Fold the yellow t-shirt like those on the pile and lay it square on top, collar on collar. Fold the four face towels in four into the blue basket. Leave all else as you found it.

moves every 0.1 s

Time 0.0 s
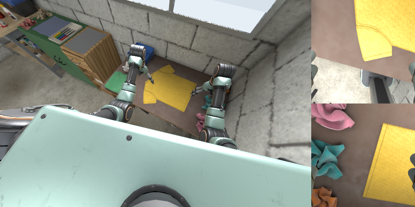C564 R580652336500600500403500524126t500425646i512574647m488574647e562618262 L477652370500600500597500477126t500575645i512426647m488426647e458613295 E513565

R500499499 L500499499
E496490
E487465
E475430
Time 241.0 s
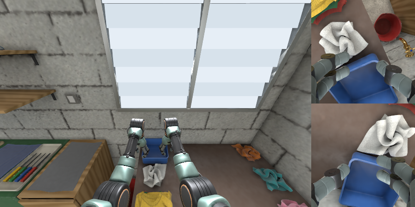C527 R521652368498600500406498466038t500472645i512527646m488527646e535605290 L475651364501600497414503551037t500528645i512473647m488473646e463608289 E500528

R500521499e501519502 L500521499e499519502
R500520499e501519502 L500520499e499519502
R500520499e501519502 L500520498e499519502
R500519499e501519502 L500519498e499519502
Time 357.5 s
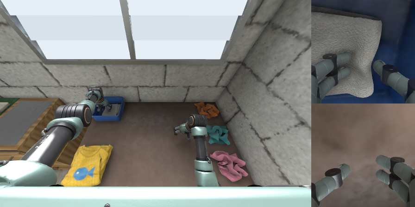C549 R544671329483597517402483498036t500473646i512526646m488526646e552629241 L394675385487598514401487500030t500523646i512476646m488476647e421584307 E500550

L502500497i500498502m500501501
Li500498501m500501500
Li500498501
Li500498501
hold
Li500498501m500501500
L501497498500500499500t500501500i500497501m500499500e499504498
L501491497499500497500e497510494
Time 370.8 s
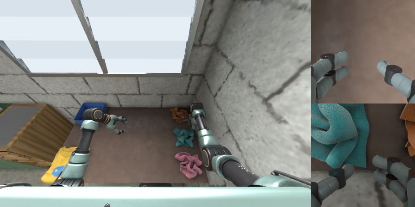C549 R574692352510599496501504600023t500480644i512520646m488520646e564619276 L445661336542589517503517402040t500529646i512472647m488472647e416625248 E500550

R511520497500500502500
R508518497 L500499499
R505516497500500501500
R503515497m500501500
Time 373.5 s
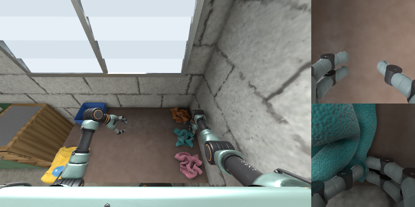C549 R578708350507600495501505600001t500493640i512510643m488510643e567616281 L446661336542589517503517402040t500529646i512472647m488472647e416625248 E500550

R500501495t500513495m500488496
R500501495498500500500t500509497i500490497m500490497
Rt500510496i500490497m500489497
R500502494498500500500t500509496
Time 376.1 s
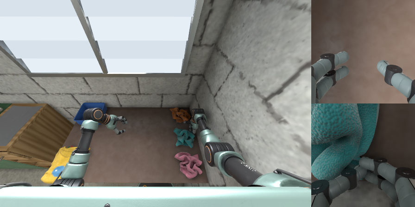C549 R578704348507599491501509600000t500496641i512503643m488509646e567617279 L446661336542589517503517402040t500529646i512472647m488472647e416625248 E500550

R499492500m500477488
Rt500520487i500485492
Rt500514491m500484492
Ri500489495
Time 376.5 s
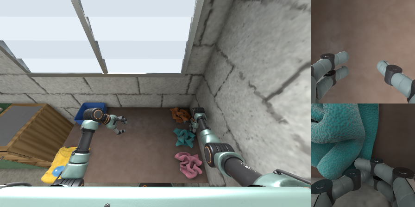C549 R577702349507599491501509600000t500503638i512497640m488502643e567617279 L446661336542589517503517402040t500529646i512472647m488472647e416625248 E500550

Rt500491507i500507507m500502504
Rt500492507
Rt500480506i500520505m500515502
R500499499502500500500t500476504i500522503m500518500
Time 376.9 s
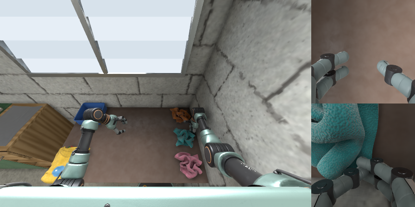C549 R577702349507599491501509600000t500498642i512500643m488508646e567617279 L446661336542589517503517402040t500529646i512472647m488472647e416625248 E500550

R500499500503500500500m500518500
R501499500503500501500t500482502i500519502m500513500
R501498501503500501500
R501499501503500501500
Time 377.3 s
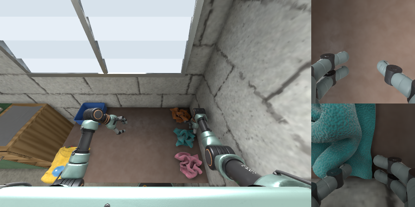C549 R577702349506600496501504600032t500474646i512523647m488524646e568618277 L446661336542589517503517402040t500529646i512472647m488472647e416625248 E500550

R500499501504500500500
R500499500504500500500
R500498500503500500500
R501498500503500501500
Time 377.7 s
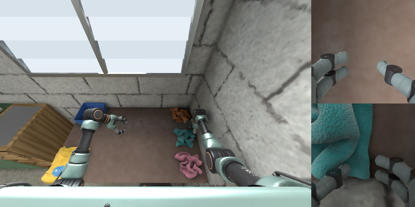C549 R577702350506600500501500600034t500474646i512525647m488525646e568620274 L446661336542589517503517402040t500529646i512472647m488472647e416625248 E500550

R501498501503500501500
R501499501503500500500
R501499501503500500500
R500499499
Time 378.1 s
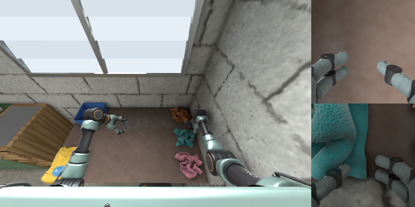C549 R578702351505600504501496600034t500474646i512525647m488525646e568621272 L446661336542589517503517402040t500529646i512472647m488472647e416625248 E500550

hold
hold
hold
R500504498
R501508498
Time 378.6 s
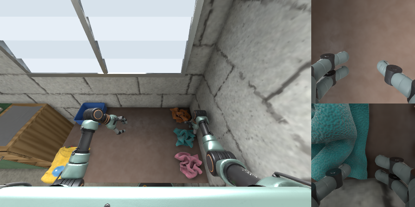C549 R578703351505600504501496600034t500474646i512525647m488525646e568621272 L446661336542589517503517402040t500529646i512472647m488472647e416625248 E500550

R501510497
R501509497
R501506497
hold
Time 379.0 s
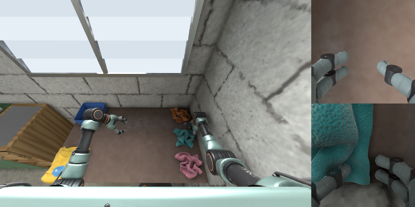C549 R578707350505600504501496600034t500474645i512525647m488525646e568620273 L446661336542589517503517402040t500529646i512472647m488472647e416625248 E500550

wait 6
R501500499
R501501499
R501502499
R501502499
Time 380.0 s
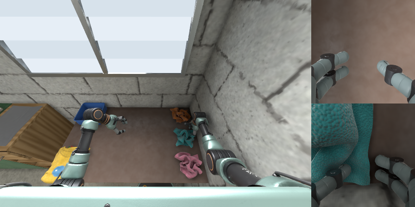C549 R578707350505600504501496600034t500474645i512525647m488525646e569620273 L446661336542589517503517402040t500529646i512472647m488472647e416625248 E500550

hold
hold
R501502499
hold
R501502499500500500500
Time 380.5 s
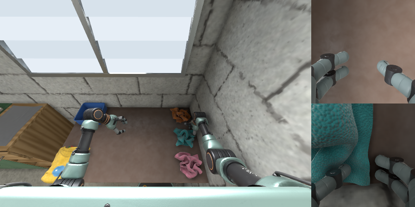C549 R579707350505600504501496600034t500474645i512525647m488525646e569620274 L446661336542589517503517402040t500529646i512472647m488472647e417625249 E500550

Rt500500501
hold
hold
R501502498t500502500i500498500m500499500
Rt500505498i500495499m500496499
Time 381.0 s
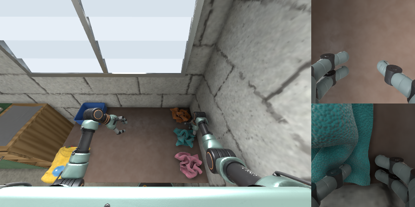C549 R578707350505600504501496600033t500475645i512524647m488524646e569620274 L446661336542589517503517402040t500529646i512472647m488472647e417625249 E500550

R501502497t500502500i500499500m500499500
Rt500508498i500494499m500494499
R501501498t500501501i500498501m500498501
R501501498502500500500t500505499i500495499m500496499
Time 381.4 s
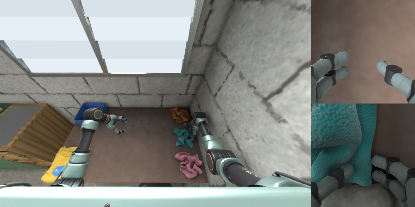C549 R578707349505600504501496600026t500478645i512520646m488520646e569620274 L446661336542589517503517402040t500529646i512472647m488472647e417625249 E500550

R501501498t500515495i500489497m500489497
Rt500527488i500480492m500480492
R501502499t500529485i500478490m500478491
R500501498t500520490i500483493m500483493
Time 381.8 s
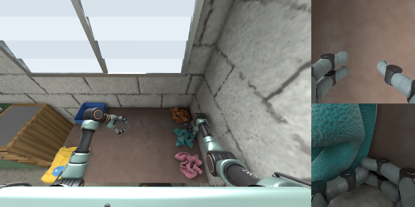C549 R578708349505600505501495600000t500499636i512503640m488506641e569621272 L446661336542589517503517402040t500529646i512472647m488472647e416625248 E500550

R499500497501500500500t500510496i500489496m500489496
R500500496t500506499i500495500m500491498
R500502497t500507498i500494499m500490497
R501502497t500506498i500495499m500491497
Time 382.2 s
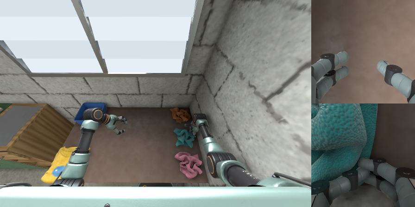C549 R579708349505600506501494600000t500500638i512501642m488505643e569621271 L446661336542589517503517402040t500529646i512472647m488472647e416625248 E500550

R501502497t500508497i500493498m500490497
R501503496500500500500t500507498i500494498
Rt500513492i500488494m500485493
Rt500516491i500486493m500483492
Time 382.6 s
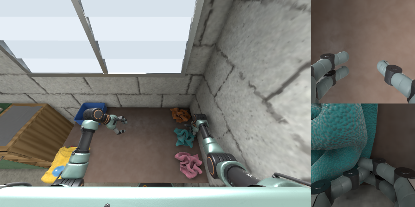C549 R579708348506600507501493600000t500500639i512500642m488505643e569622270 L446661336542589517503517402040t500529646i512472647m488472647e416625248 E500550

R500503496500500500500t500516490m500482491
Ri500486493m500481491
Rt500517489i500486492
Ri500486492
Rm500481490
Ri500486492m500480490
hold
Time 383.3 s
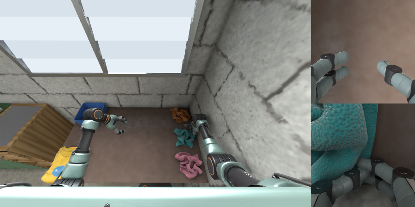C549 R579708348506600507501493600000t500501640i512499642m488505644e569622270 L446661336542589517503517402040t500529646i512472647m488472647e416625248 E500550

hold
Rt500517488i500485492
Rm500481489
Rt500516490i500485492
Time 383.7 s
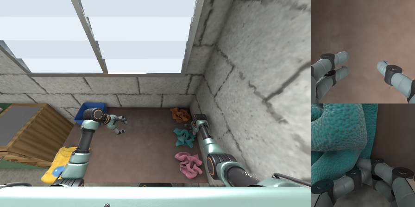C549 R578708348506600507501493600000t500503639i512499642m488500643e569622269 L446661336542589517503517402040t500529646i512472647m488472647e416625248 E500550

hold
R500498499500499500500t500513491i500487493m500486492
R500497498498498500500t500501499i500498499m500497498
R500495498497496500500t500484505i500513503m500512502
R500493500497496500500t500478506i500519504m500518503
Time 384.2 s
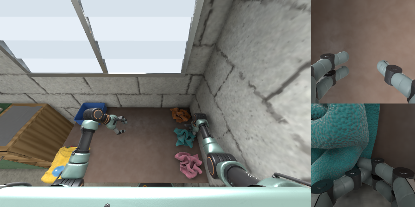C549 R578707348506600505498495600000t500502639i512501643m488501643e569622270 L446661336542589517503517402040t500529646i512472647m488472647e416625248 E500550

R500491501498496500500t500475507i500519504m500518504
R500490501498496500500t500479506i500514503m500513503
R500492501499497500500t500493502i500505501
hold
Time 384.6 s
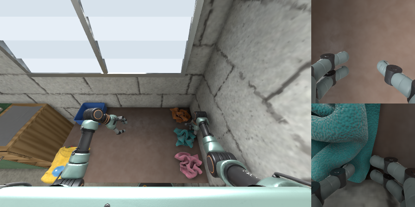C549 R578704349505600503492498600022t500479646i512518647m488518647e569621271 L446661336542589517503517402040t500529646i512472647m488472647e416625248 E500550

Rt500502500
R500499499
hold
R500499499500499500500t500493500i500507500m500507500
R500498500500498500500t500491500i500509500m500509500
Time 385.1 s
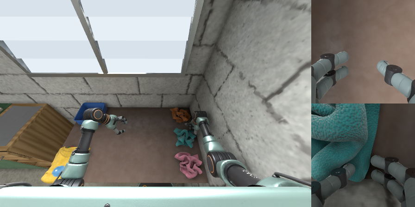C549 R578704349505600503491498600026t500478646i512520647m488521647e569621271 L446661336542589517503517402040t500529646i512472647m488472647e416625248 E500550

R500497501500498499500
R500497502500498499500
R499498502500497500500
R500498502500497500500
